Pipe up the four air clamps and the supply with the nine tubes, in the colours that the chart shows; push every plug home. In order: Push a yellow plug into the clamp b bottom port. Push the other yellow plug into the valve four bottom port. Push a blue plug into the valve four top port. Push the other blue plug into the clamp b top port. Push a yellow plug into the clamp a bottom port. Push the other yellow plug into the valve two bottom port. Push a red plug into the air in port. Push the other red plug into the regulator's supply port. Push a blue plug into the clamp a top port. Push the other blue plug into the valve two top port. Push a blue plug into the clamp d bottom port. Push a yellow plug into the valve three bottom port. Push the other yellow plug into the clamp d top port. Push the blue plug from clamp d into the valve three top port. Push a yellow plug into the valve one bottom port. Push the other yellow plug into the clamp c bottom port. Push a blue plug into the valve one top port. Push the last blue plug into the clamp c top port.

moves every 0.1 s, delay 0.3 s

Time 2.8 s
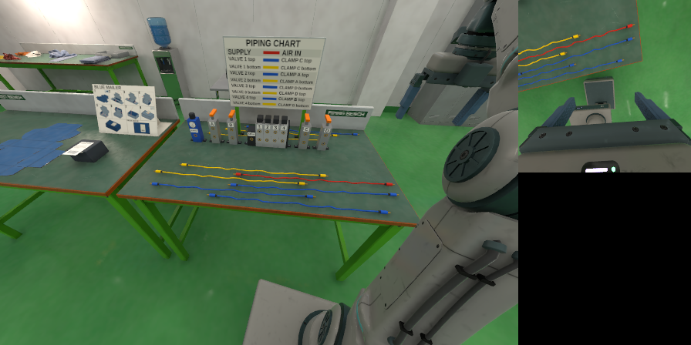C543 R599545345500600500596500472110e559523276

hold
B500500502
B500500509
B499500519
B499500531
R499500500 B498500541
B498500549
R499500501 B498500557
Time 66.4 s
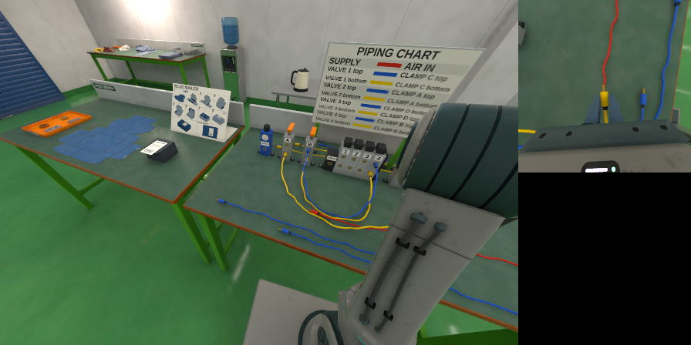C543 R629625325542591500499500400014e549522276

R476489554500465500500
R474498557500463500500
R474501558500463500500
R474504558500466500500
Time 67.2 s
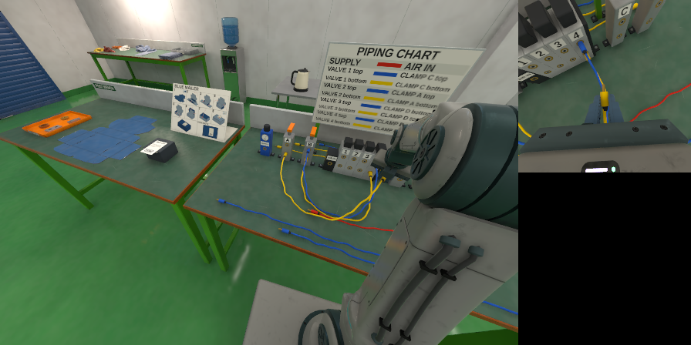C543 R610611366526591533578499438014e551524281

R490527534500491501500
R499530521
R503532514
R505532510e505513520
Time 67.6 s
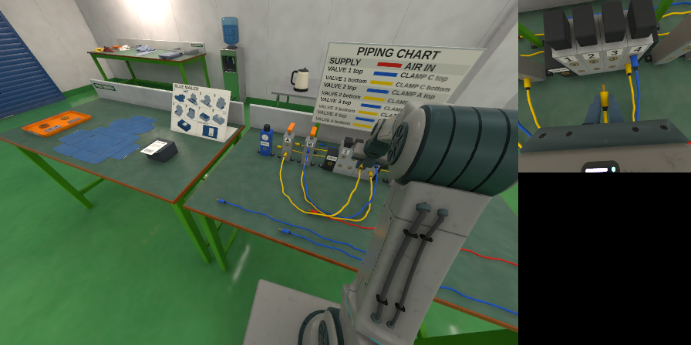C543 R602618386517591538592500461014e555530295

R504531509e504513519
R503524507
R502516505
R501508502
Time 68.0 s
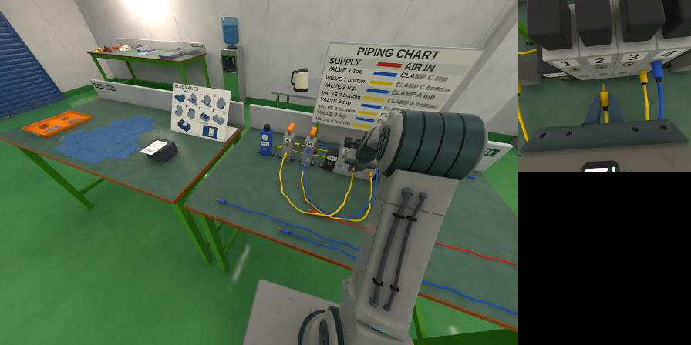C543 R603631392515591539593500463014e557536303

R500503501
hold
hold
hold
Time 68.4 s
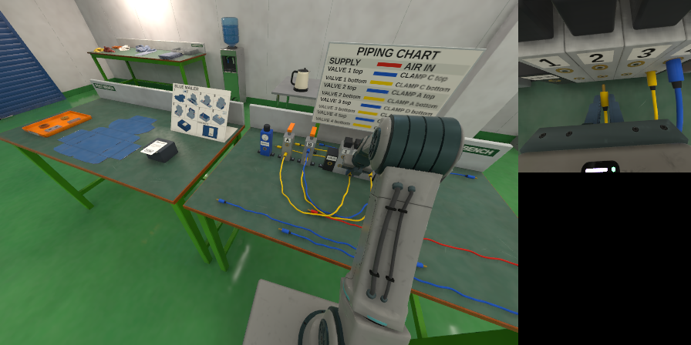C543 R604637394516591539593500463014e558538306

hold
R501499502
R502499504500499500500
R502498505
R502498505
R502500505
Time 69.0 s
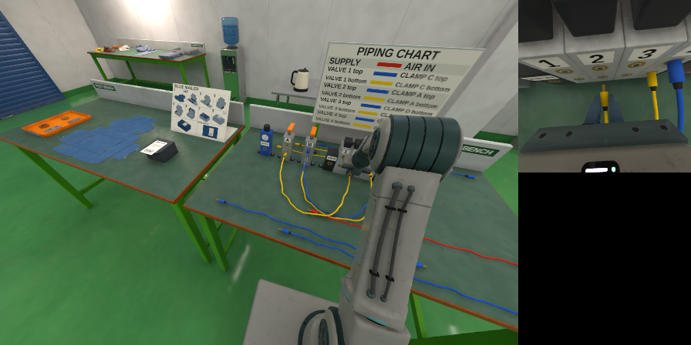C543 R604636395515591539593500463014e559538307

R503502506
R503502506
R502501506
R502500505
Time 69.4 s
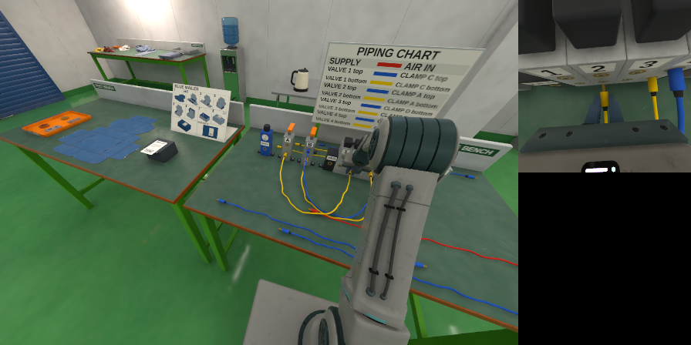C543 R605636397515591539593500464014e559539308

R502500506
R503500507
R503500508
R503500508
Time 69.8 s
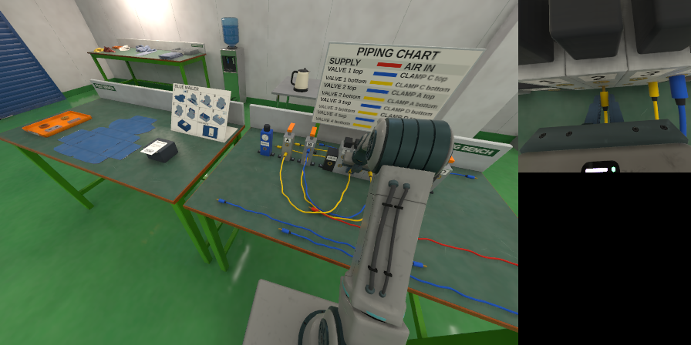C543 R606636399515591539593500464014e560541310

R504500509
R504500511
R504500511
R504500511
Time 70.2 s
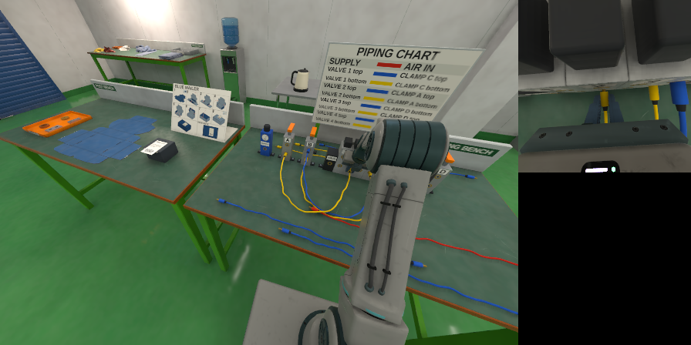C543 R607636401515591538593500464014e560542311

R505500513
R501501502501500500500
R501501502502500499500
hold
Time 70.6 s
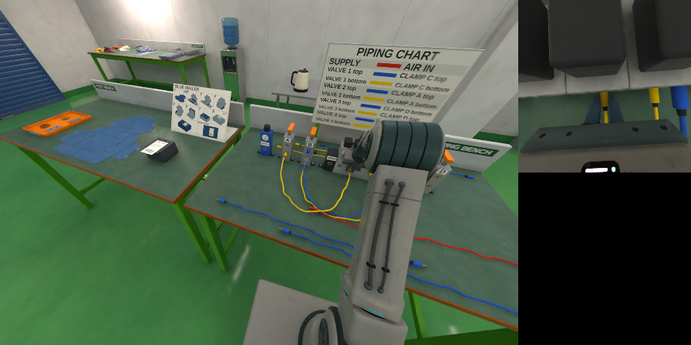C543 R607636402514592537593500464014e561543313

hold
hold
hold
R500500501501500499518
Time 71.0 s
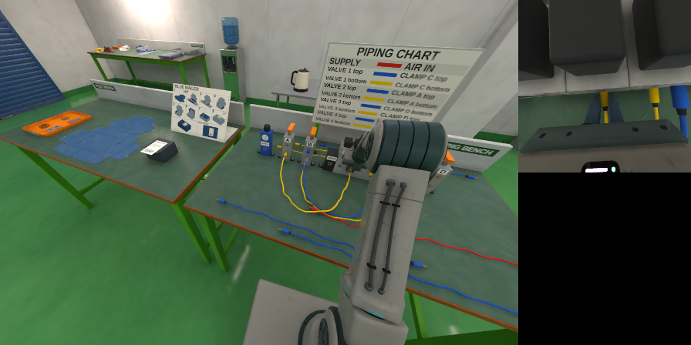C543 R607636401515591538593500463014e560542311

R500499499
R499493497501500500500
R498483494
R496469490
R496458485500501500500
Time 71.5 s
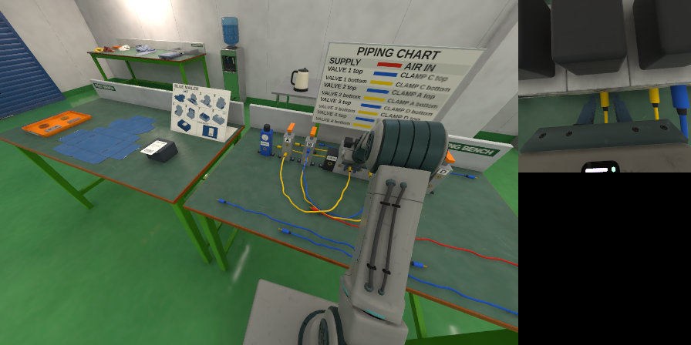C543 R607636401516591539593500463032e560541310

R501456475500503500500
R508462464500505500500
R517470452499509500500
R526477445499512500500
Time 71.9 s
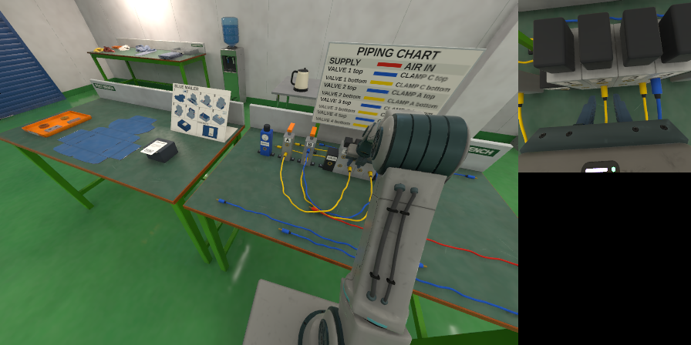C543 R606621395516590539592500462032e557534301

R537486446500515500500
R547494450500518500500
R554500454499520500500
R557502456499520500500
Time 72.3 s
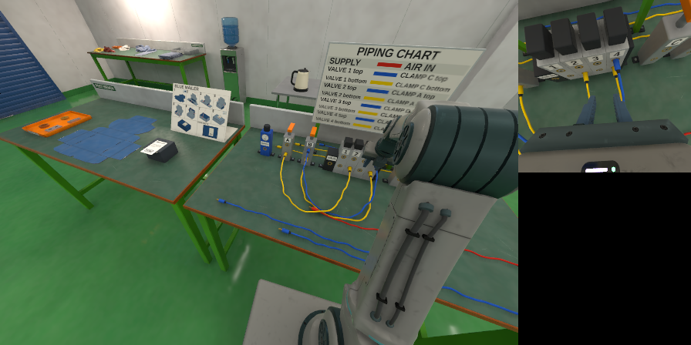C543 R615611375522590537586500448032e555526287

R558503456500521500500
R559503456500521500500
R558503456500521500500
R558504457500521500500
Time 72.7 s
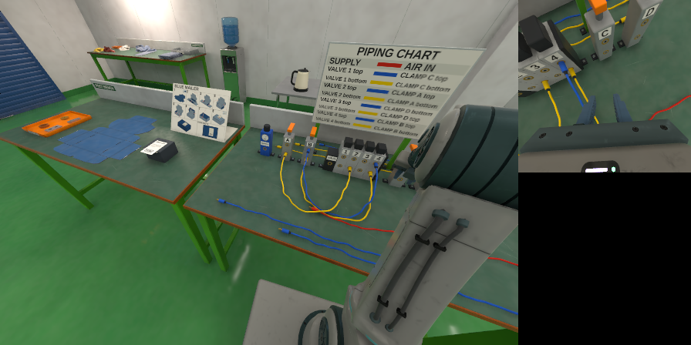C543 R637612356531591529568500427032e559526284

R558504456500521499500
R558503457499520499500
R558503457499520500500
R559503456500521500500
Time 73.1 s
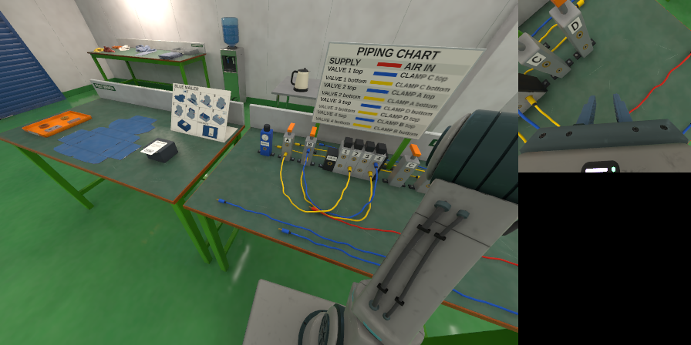C543 R660613339538591519544501410032e567529287

R559503456500521500500
R558503456500521499500e536524514
R557505457500521499500e538528512
R555508458500520499500
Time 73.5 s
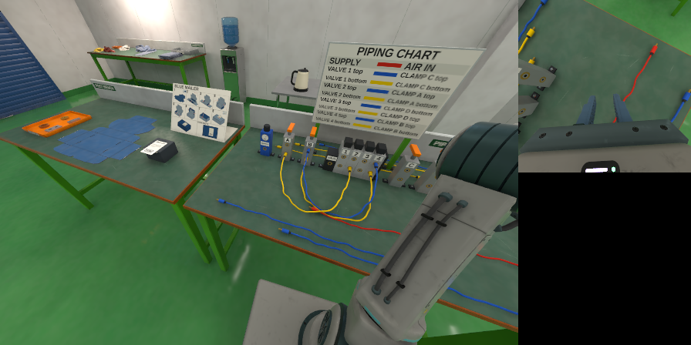C543 R683614321541591507517500401032e579536292

R551517461500519500500
R545526466500518500500
R539534471500517499500
R535536474500516499500
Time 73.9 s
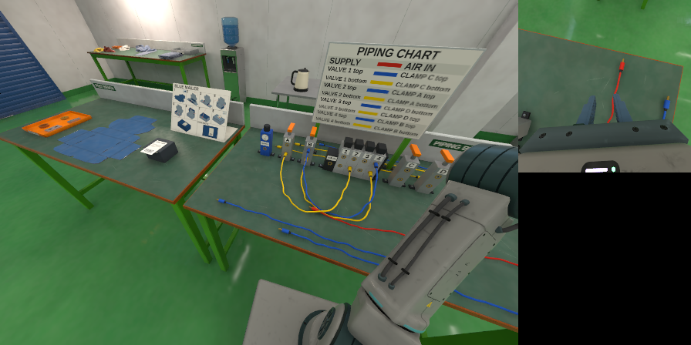C543 R705617304542591495489500401032e595548295

R527530479500512499500
R519522485500508500500
R509510493500504499500
hold
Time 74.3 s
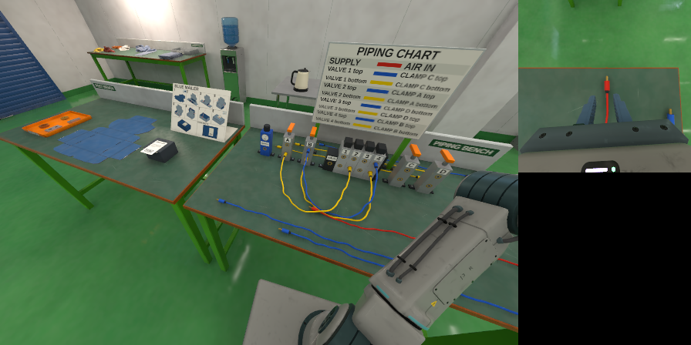C543 R719631294540591486468500405032e610563296

hold
R499499500500500500500
hold
hold
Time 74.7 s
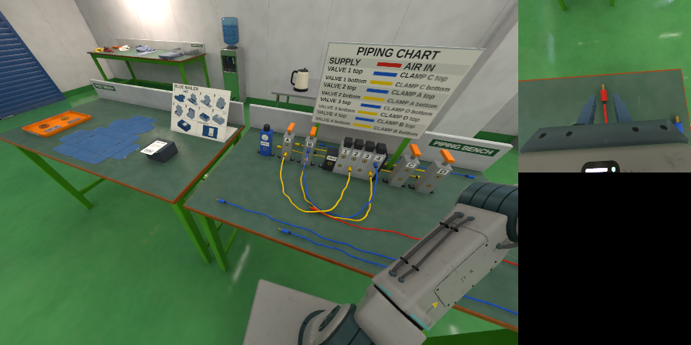C543 R722634292540590485464500407032e612566295

R501509501
R503520501
R505528501500499500500
R505528500
R503521500
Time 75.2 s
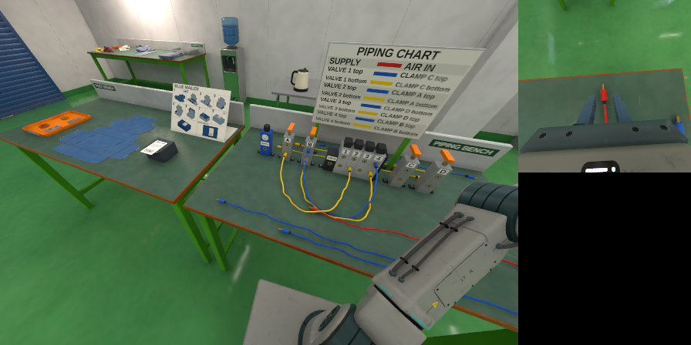C543 R722637292540591485464500407032e613567296

R501514500
R501507500
R501505500
hold
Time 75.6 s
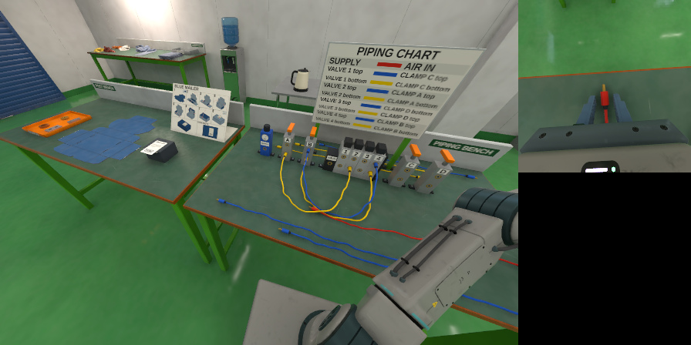C543 R724646292540591485465500406032e615572296

hold
R500502500500500500468
hold
hold
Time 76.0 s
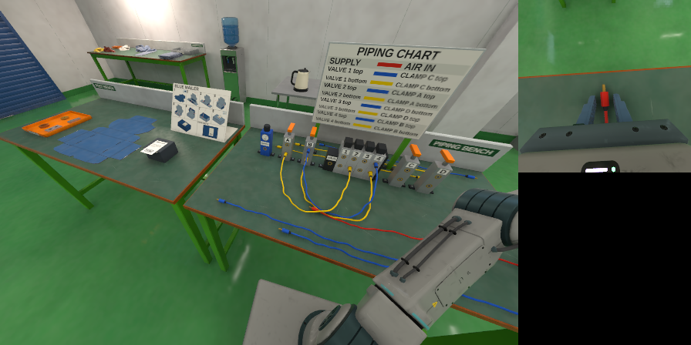C543 R724647292540590485465500406032e616572296

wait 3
R498492502500499501500
R494480504500497501500
R488461508500495500500
R479452513500493500500
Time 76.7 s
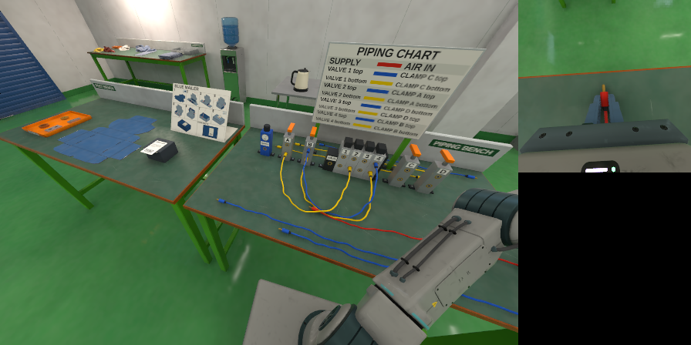C543 R724647292540590485465500406013e615572296

R468455521500489500500
R456467528500486500500
R446478533500483500500
R440484537500482501500e449460502
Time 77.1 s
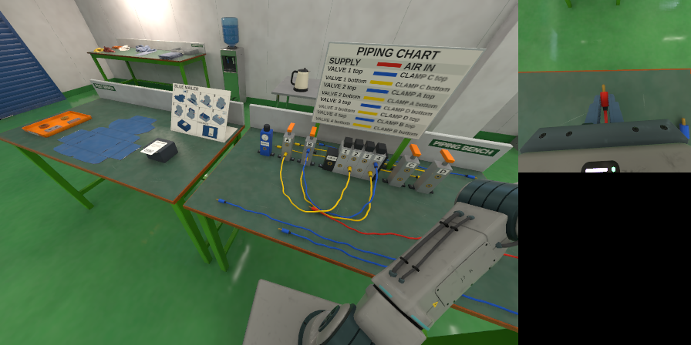C543 R718632296541591488473500404013e606559296

R438487538500482501500
R438487539500482501500
R438487538500481500500
R438487538500481500500
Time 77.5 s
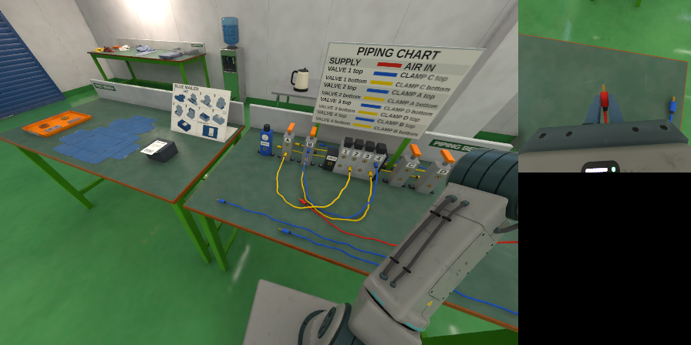C543 R696623310542591499496500400013e586542297

R438488538500482501500
R438488538499482501500
R438488537499482501500
R438487538500481500500
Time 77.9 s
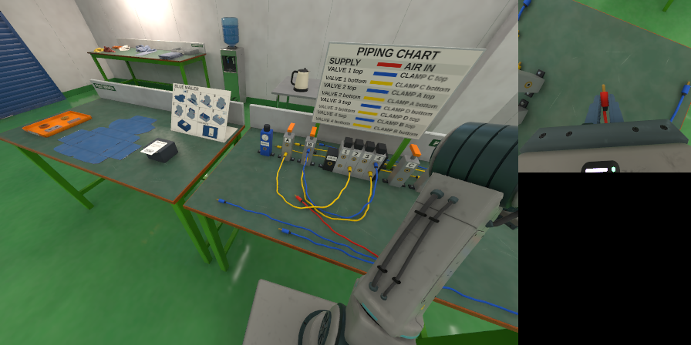C543 R672618325542590510522500402013e569531291

R439487538500481500500
R438489538500481501500
R438492538500482501500
R437494538500482501500
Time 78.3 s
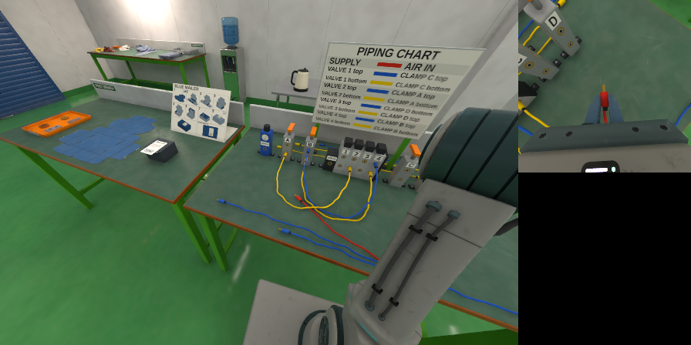C543 R647613340538590519546500411013e557525283

R437497538500481500500
R437499539500481500500
R437500539500481500500
R437501539500482501500
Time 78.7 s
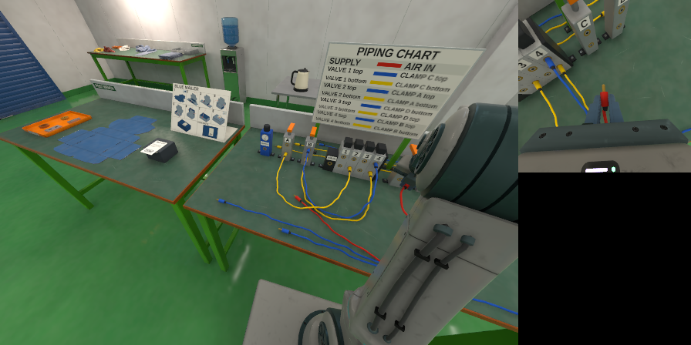C543 R622610355532591528567500426013e550522278

R442503541500483501500
R449506545500484501500
R459512551501487500500
R469517552501489500500
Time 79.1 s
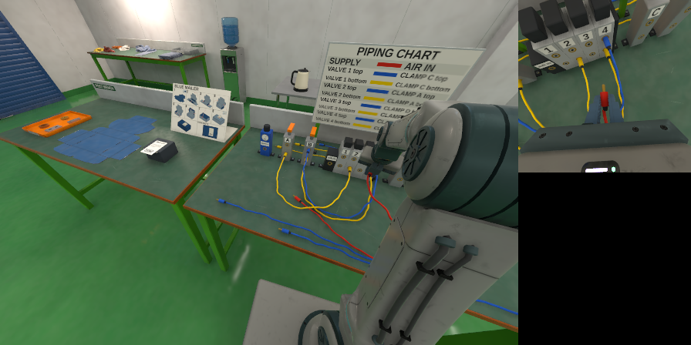C543 R597610371524591535584499445013e547523280

R480522545501493500500
R490525535500495501500
R498529523
R503531515
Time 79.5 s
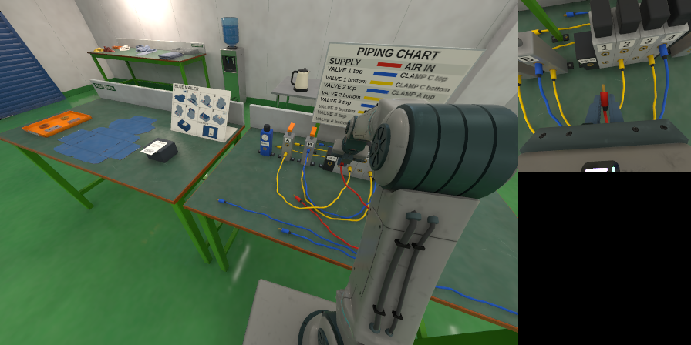C543 R582615391517591539592499461013e545529294

R504532510
R505530509e500514519
R504524508e500512516
R503517506
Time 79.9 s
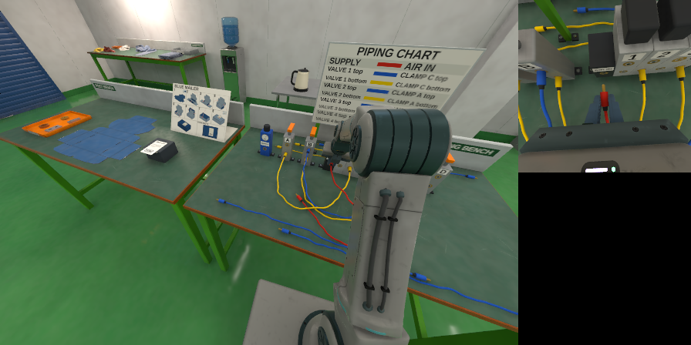C543 R581627400515591539593500463013e547535304

R502508502
hold
hold
hold
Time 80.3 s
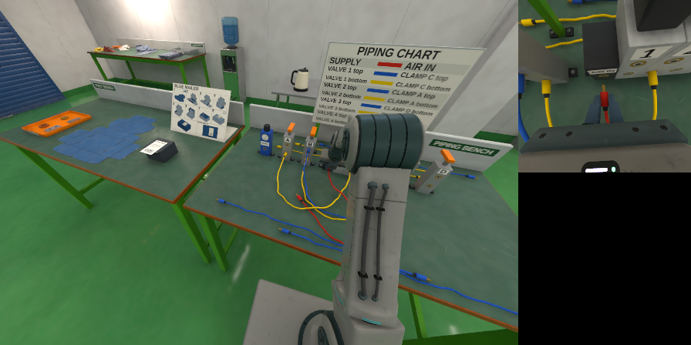C543 R583636403515591539593500463013e547538309

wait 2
R500499501
R501499503
R502498505
R503498505
